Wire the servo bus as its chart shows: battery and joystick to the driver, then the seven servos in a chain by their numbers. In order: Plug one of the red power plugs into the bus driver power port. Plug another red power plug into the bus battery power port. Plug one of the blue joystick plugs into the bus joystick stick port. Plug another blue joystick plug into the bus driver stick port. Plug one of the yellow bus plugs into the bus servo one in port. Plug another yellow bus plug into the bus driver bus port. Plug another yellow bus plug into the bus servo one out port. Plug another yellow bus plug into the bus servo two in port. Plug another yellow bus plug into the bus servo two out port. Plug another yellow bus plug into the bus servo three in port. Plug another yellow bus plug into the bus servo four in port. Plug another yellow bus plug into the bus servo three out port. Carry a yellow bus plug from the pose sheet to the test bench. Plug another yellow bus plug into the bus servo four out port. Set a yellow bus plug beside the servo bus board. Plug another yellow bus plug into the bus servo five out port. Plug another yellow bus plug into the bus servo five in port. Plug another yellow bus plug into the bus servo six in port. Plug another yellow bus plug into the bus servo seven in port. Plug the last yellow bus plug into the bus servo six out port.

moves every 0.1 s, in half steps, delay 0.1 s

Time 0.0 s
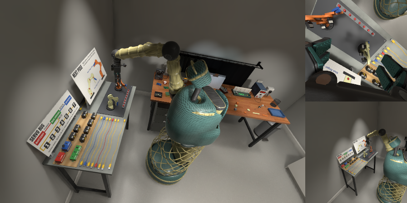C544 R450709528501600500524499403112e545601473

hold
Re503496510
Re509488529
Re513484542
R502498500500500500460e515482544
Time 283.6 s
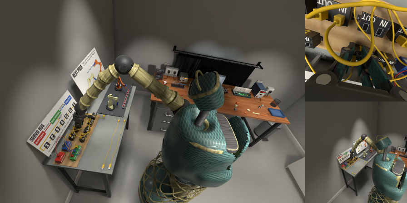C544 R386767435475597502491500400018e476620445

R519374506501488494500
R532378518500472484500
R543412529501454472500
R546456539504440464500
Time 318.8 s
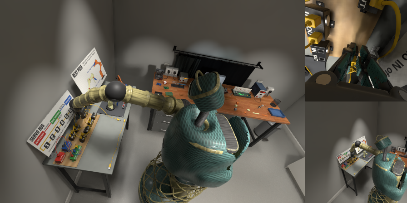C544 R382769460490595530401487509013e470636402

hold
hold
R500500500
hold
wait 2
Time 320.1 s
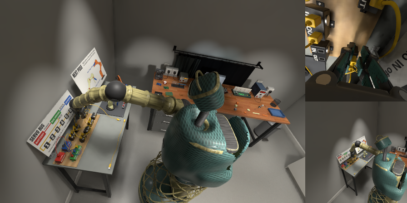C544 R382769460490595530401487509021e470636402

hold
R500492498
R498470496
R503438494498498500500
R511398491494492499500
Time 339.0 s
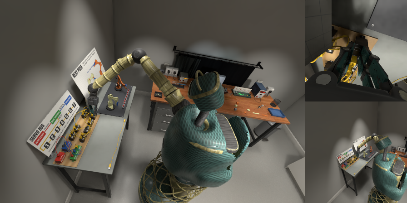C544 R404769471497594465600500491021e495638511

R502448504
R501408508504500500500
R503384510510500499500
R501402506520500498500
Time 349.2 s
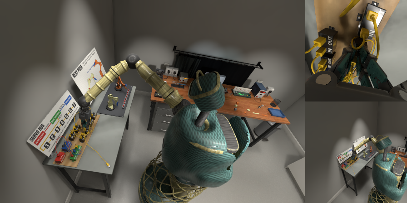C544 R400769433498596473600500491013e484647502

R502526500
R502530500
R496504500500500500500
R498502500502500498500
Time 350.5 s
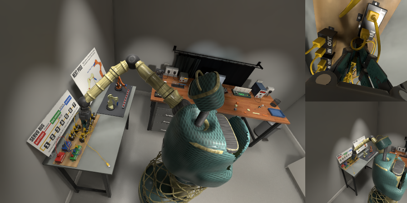C544 R400769433498596473600500491013e484647503

R500500500500500500508
hold
hold
hold
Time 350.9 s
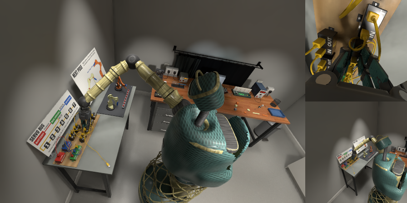C544 R400769433498596473600500491021e485648504

R500486500502500500500
R502464502504500500500
R504428502504502498500
R508392503506508499500
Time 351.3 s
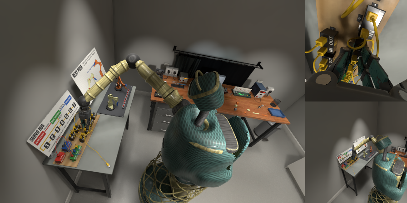C544 R400766434498597474600500491021e485645503

R517392492512520497500e531414475
R529420475523536495500e518398434
R535456460531548489500e497396387
R540482450536556486500e482406355
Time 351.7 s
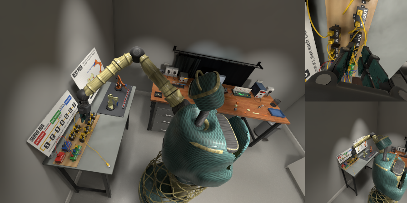C544 R403746432496598483597500476021e491627497

R544496445536562480500e473428342
R548500445535564476500e469454346
R548502445533564472500e467478359
R549500443530564469500e467500382
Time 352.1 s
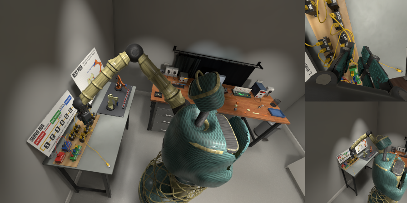C544 R413743421508599508578499437021e487611467

R551500441526566465506e467516404
R551500441520566462500e464528426
R549502439515566459500e463538450
R549500439511566457500e465544472
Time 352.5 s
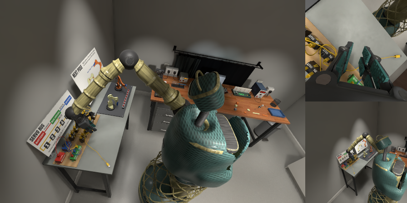C544 R423743410537592516539500408027e481613446

R551500439505564456500e468546494
R549500439501564456500e474544515
R549500439495566457500
R547500439491566459500
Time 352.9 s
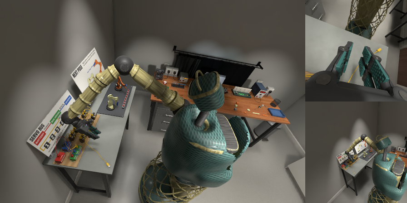C544 R434743397566575495493500400027e475621443

R547506441485566458500
R545520439478566461500
R545540441476566465500
R543560442474566467500
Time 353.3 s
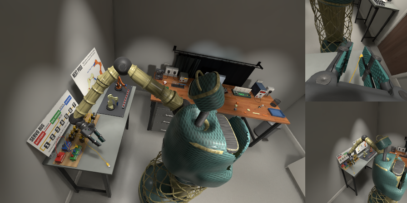C544 R444744383573552455448500415027e472629456

R538574448473558473500
R531580457478544481500
R521580470487528490500
R512578479494514495500
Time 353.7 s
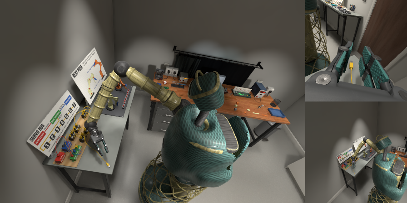C544 R452759373556528422419500442027e468649473

R510566487
R505546492
R502524496500502502500
R502510498
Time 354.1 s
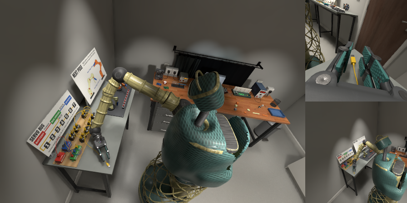C544 R454772370552524418416501446027e465661474

hold
hold
R503500494
R505502489
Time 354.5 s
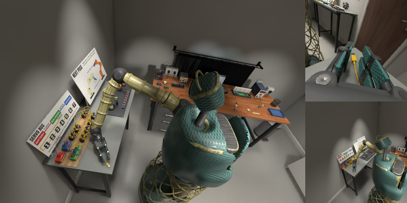C544 R454774369551525418415500447027e465662474

R508506481
R509508477502500500500
R508512479
R506514487
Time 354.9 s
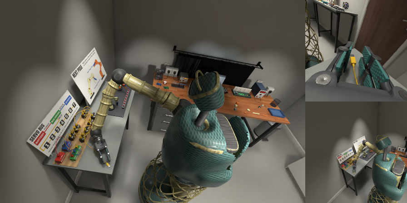C544 R455775366551525418415500447027e464663472

R505512494
R502508498
R500504498
hold
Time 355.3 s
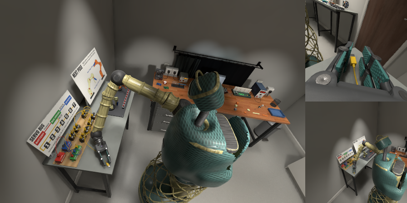C544 R456777364551525418415500447027e463665471

hold
R502500500500500500473
hold
R500500500
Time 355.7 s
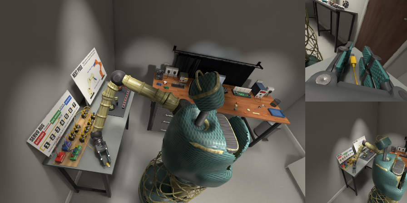C544 R456777364551525418415500447025e463665471

hold
hold
hold
hold
R500484498
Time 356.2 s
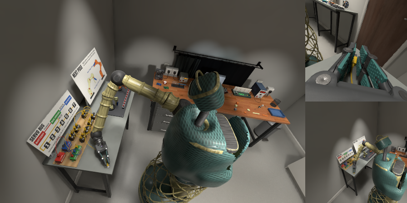C544 R456777364551525418415500447013e463665471

R500464500
R499434508504496504500
R498410520509490507500
R491394545524478517500e545378509
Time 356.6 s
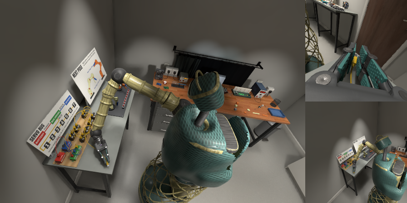C544 R456770365552527419416500446013e465659472

R488390571535464528500e558372519
R484404587540456537500e562364489
R480418590540454541500
R480436592539452545500
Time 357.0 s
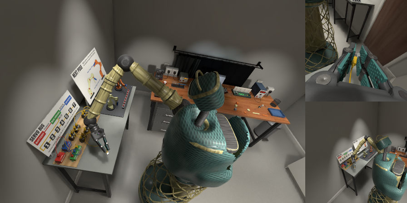C544 R454748379559553439429498429013e476631473

R476454602540448553500
R475474616537444563500
R472490620531442568500e581400461
R471498619524442571500e583414481
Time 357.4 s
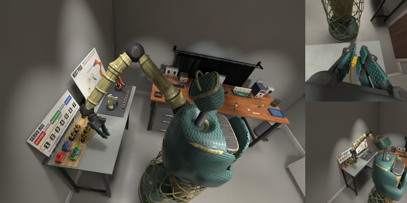C544 R449738400546586478460498409013e492604462

R464500621518442574500e587424498
R458498622508442571500
R450496625501442566500
R444496626496444554500e553492584
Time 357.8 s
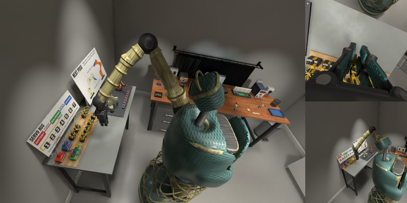C544 R441738426501600498502498400013e509590464

R442500624494448534500e535520605
R440500620496450518500e521542615
R439502614499448508500e513558616
R442500608502446504500e508566608
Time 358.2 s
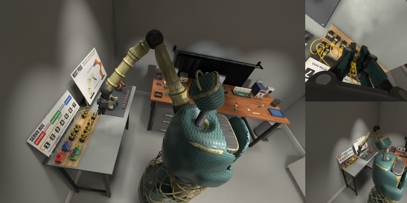C544 R429738452476596488541499409013e517593486

R446502587502446502500e503574601
R451500561500444500500e497582594
R454500537500444500500e489582577
R457504523500444500500e483578560
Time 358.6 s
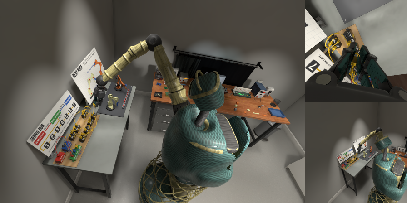C544 R417738470482596479574499433013e518609509

R460516520500444502500
R460532518500446502500
R464554516500450502500
R468570515500458500500
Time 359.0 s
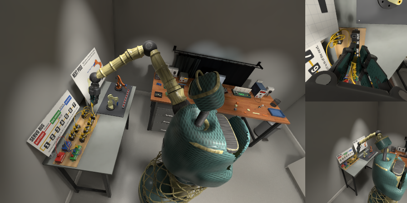C544 R408741476492596474595499468013e512626519

R479576510500472502500
R490568503500486502500
R498548500
R502530498
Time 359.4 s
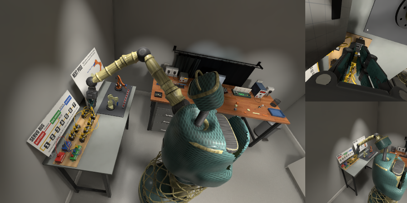C544 R403757478498596472600499491013e503639520

R502514496
hold
R500498498
hold
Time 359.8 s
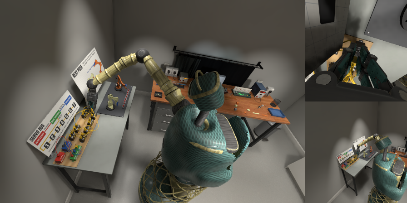C544 R403761478498596472600500491013e502641520

R500500500500498500500
R502504500
R504508498
R506510499
R506508499
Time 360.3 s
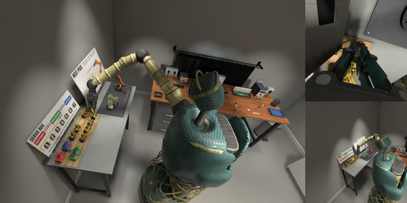C544 R403762478498596472600500492013e502642520

R506508501
R506510501
R504510500
R502510498
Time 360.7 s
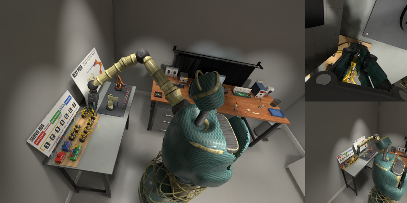C544 R404764479498596472600500492013e502643520

R500510498
R500510498
R500510498
R502512500
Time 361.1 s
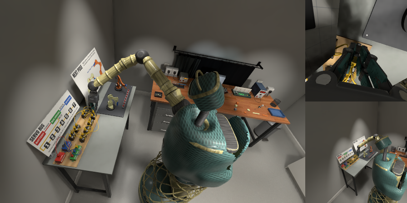C544 R404767478498596472600500492013e501644520

R500514500
R500514500
R500516500502500500500
R502520500
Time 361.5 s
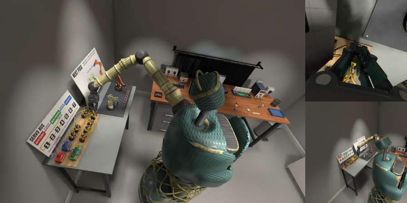C544 R404768478498596471600500492013e501645521

R500522500
R500522500
R500500500500500500500
R500500500502500500500
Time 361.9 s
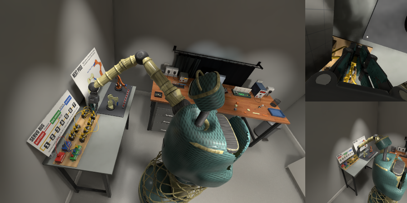C544 R404770478497596471600500492013e500646521

hold
hold
hold
hold
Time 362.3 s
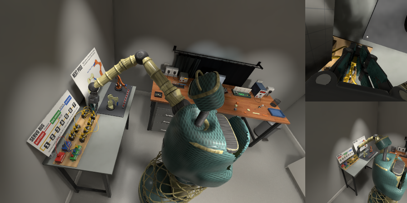C544 R404769478497596472600500492013e500645521

R500502498
R500504498
hold
R500504500502500498500
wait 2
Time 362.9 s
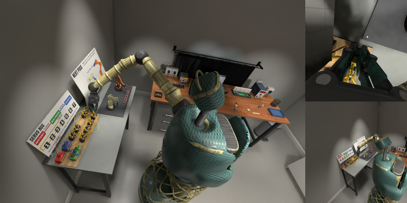C544 R404769478498596472600500492013e500645520

R500500500500500500500
hold
hold
hold
R500498498500500500500
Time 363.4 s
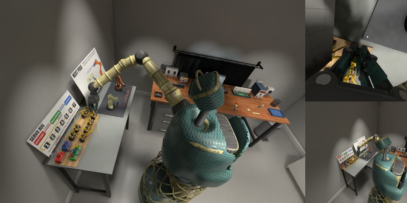C544 R404769478498596472600500492013e500645520

hold
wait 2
R500498498500500500510
R500498500500500500508
hold
